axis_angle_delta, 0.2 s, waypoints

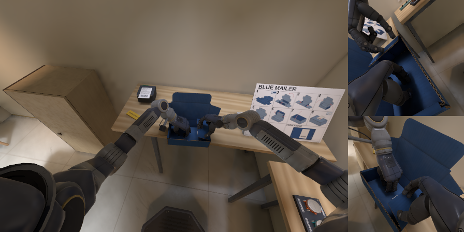R 522 -74 101, -13 29 -95, 84 54 5, 39, tips 15 19 125, 23 73 125, 7 72 124, -10 40 66, -22 39 60. L 535 38 17, 1 -1 -100, -6 100 -1, 16, tips 15 -33 123, 23 -63 125, 6 -64 125, -10 -40 65, -22 -39 59. Base. Camera 108 12 665, 65 11 -75, 16 -99 0

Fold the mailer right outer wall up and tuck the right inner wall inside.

right position: 0.1 -0.1 -0.3; rotation: -0.63 0.07 0.78 9.0; gripper: 4.2; thumb: 0.0 -0.1 0.0; index: 0.0 0.3 0.0; middle: -0.1 0.5 0.1; ring: 0.0 0.0 0.0; little: 0.0 0.0 0.0
left position: -0.1 0.2 -1.0; rotation: 0.77 0.63 0.06 0.7; gripper: 2.1; thumb: 0.0 0.4 0.1; index: 0.0 -0.2 0.1; middle: 0.0 -0.1 0.1; ring: 0.0 0.0 0.0; little: 0.0 0.0 0.0
base: 0.0 0.0 0.0
